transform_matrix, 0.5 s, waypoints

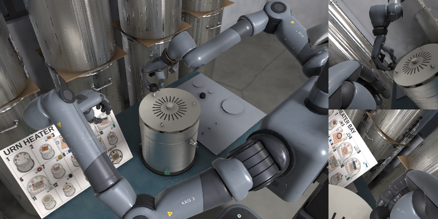R 572 113 317, 0 0 -100, 87 48 0, 23, tips 17 26 123, 25 65 125, 6 66 124, -14 43 56. L 523 367 373, 10 -33 -94, -26 90 -35, 20, tips 17 -29 123, 25 -65 125, 6 -65 124, -14 -66 121. Base. Camera -51 624 991, 52 -48 -70, -67 -74 0
right matrix: -0.485 0.875 -0.005 0.572 0.875 0.485 -0.001 0.113 0.001 -0.005 -1.000 0.317; gripper: 0.023; thumb: 0.017 0.026 0.123; index: 0.025 0.065 0.125; middle: 0.006 0.066 0.124; ring: -0.014 0.043 0.056
left matrix: -0.959 -0.264 0.099 0.523 -0.282 0.901 -0.331 0.367 -0.002 -0.346 -0.938 0.373; gripper: 0.020; thumb: 0.017 -0.029 0.123; index: 0.025 -0.065 0.125; middle: 0.006 -0.065 0.124; ring: -0.014 -0.066 0.121
base: 0.000 0.000 0.000

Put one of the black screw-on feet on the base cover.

right matrix: -0.485 0.875 -0.005 0.572 0.875 0.485 -0.001 0.112 0.002 -0.005 -1.000 0.305; gripper: 0.008; thumb: 0.019 0.041 0.119; index: 0.024 0.056 0.122; middle: 0.006 0.059 0.122; ring: -0.013 0.042 0.056
left matrix: -0.959 -0.264 0.099 0.523 -0.282 0.901 -0.331 0.367 -0.002 -0.345 -0.938 0.373; thumb: 0.017 -0.028 0.124; ring: -0.015 -0.065 0.121
